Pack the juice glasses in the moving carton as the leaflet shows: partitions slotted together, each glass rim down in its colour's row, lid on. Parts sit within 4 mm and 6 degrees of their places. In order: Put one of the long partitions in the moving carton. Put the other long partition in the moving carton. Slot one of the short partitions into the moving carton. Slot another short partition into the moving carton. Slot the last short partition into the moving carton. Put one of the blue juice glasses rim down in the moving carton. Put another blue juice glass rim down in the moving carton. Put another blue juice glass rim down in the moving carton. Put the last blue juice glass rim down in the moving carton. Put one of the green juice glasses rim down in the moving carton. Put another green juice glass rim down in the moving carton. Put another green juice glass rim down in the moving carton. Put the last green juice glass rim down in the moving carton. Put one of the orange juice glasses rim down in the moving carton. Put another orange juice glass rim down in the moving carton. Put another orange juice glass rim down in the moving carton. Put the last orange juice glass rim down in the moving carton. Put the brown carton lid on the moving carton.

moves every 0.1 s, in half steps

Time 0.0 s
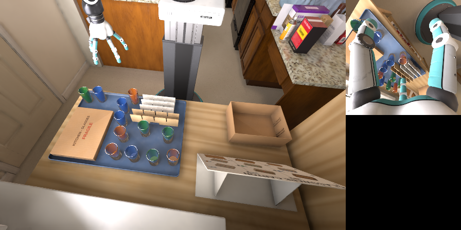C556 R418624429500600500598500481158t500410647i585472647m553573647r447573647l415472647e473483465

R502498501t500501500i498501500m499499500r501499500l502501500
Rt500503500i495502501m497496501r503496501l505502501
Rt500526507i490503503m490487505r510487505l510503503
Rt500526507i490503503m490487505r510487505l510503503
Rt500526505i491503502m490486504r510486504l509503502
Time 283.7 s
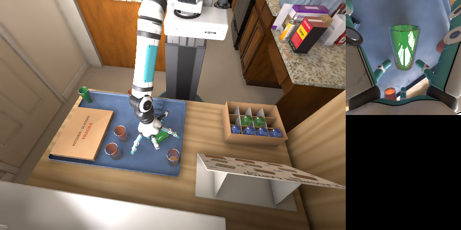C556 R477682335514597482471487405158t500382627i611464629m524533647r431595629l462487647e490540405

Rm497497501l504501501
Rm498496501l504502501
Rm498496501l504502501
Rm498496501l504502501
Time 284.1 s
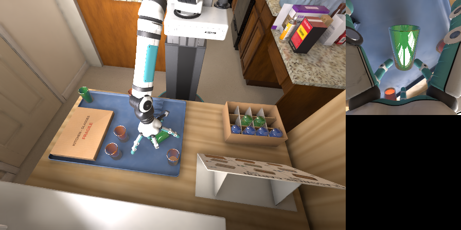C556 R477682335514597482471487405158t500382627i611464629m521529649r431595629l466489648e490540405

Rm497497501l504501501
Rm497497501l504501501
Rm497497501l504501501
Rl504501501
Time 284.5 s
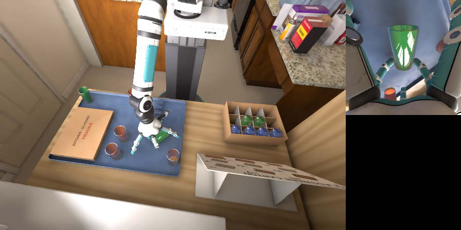C556 R477682335514597482471487405158t500382627i611464629m520527651r431595629l470490650e490540405

Rm497497501
Rl504502501
Rm496497500
R501496503m495496500l504503500
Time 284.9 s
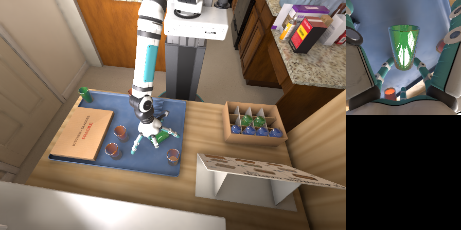C556 R477682335514597482471487405158t500382627i611464629m519526653r431595629l471490652e490540405

R501494503m495495499l506504499
R505486503503498502500
R509478504508498506500
R514468507514500512500
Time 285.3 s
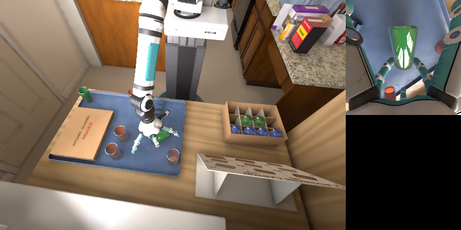C556 R478680335512598485472489405158t500382627i611464629m519526653r431595629l471491653e491538405

R519464511519500515500
R523462513519500515500
R528462516517500514500
R530466523510500510500
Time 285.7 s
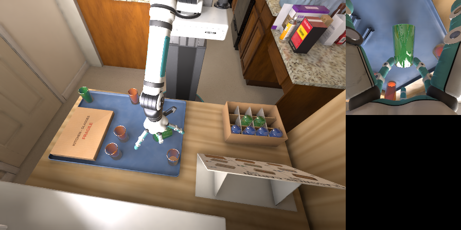C556 R483673338502600498472499404158t500382627i611464629m519526653r431595629l472491653e498533405

R533470527
R535476531501500498500
R536482532502500497500
R536492532
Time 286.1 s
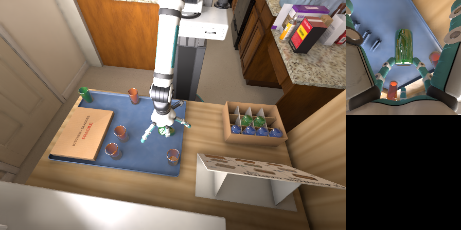C556 R490668344501600500472500404158t500382627i611464629m519526653r431595629l472491653e503526408

R538498530
R533502530502500497500
R529506525
R518504517
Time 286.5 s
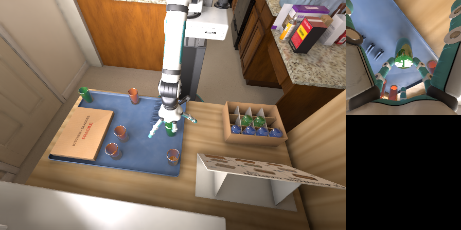C556 R497668350502600501472501404158t500382627i611464629m519526653r431595629l472491653e506523410

R508498510
R501488503
R499476502
R499456502
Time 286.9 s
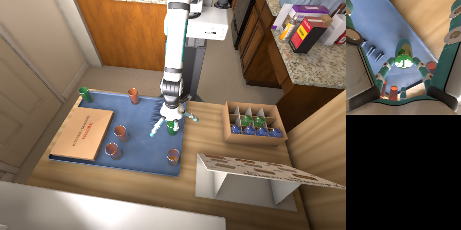C556 R499667351502600501472502404158t500382627i611464629m519526653r431595629l472491653e507521411

R501440503
R511428502500498500500
R527424504500490500500
R560438504500464500500
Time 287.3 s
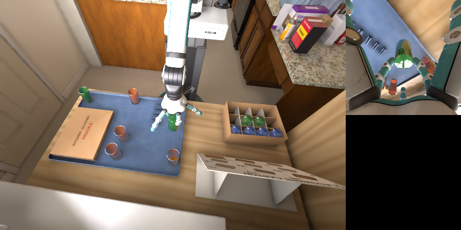C556 R501654351502600501473501404158t500382627i611464629m519526653r431595629l472491653e509513418

R590458506501440498500
R610474505501428498500
R618482505500426500500
R619484506500428500500
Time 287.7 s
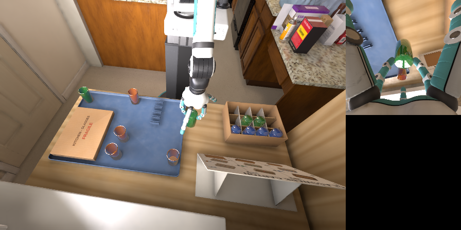C556 R521646352502600502518502402158t500382627i611464629m519526653r431595629l472491653e521509421

R618484507499428497500
R618486507499428497500
R619484506499428497500
R619484506499428497500
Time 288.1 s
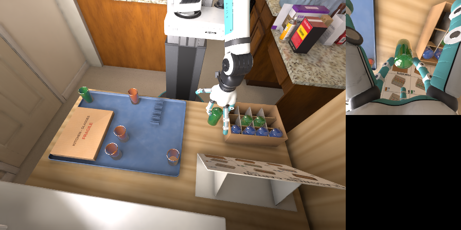C556 R551643353501600503572501430158t500382627i611464629m519526653r431595629l472491653e533509423

R619484506498428499500
R619484506498428499500
R619484506498428499500
R618486507499428497500
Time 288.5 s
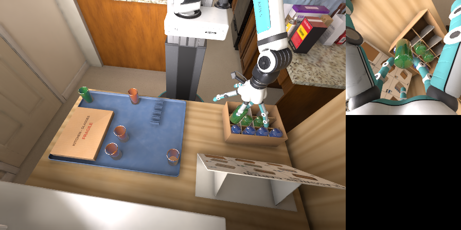C556 R577640354499600502598501478158t500382627i611464629m519526653r431595629l472491653e545512424

R619484506499428497500
R618484507499428497500
R618484507497428498500
R618484507497430498500
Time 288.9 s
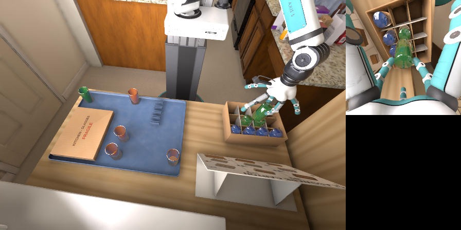C556 R604637355499600501594500533158t500382627i611464629m519526653r431595629l472491653e556517425

R612486506499432497500
R590498506499444497500
R564512505498460499500
R534526504498478499500
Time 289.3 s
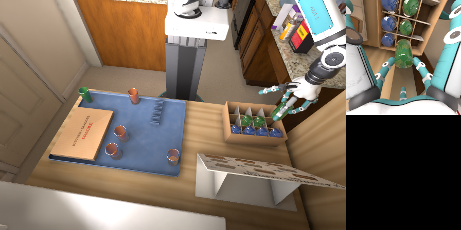C556 R624637355499600500573500569158t500382627i611464629m519526653r431595629l472491653e566526424

R511532502
R499520502
hold
hold
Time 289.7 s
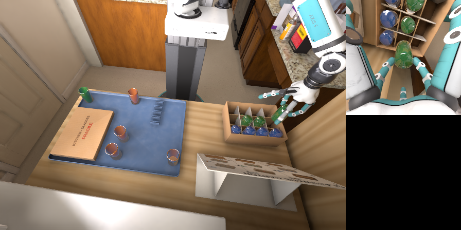C556 R626642355500600500570500571158t500382627i611464629m519526653r431595629l472491653e568529423

hold
hold
R488506499
R478516497499502497500
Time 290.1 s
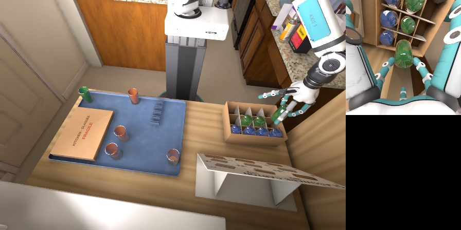C556 R625642355500600500570500571158t500382627i611464629m519526653r431595629l472491653e568529423

R482524498
R494526501500500500500
R503526502
R506520502
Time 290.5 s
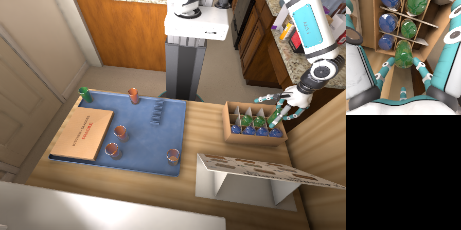C556 R623649354500600500571500571158t500382627i611464629m519526653r431595629l472491653e568532422

R502510501
R499500502
R498496503
hold
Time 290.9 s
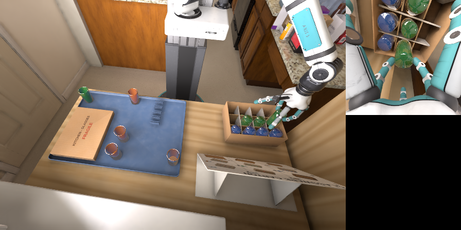C556 R624650354500600500571500571158t500382627i611464629m519526653r431595629l472491653e568533421

hold
R502500504
R505504503
R503508502
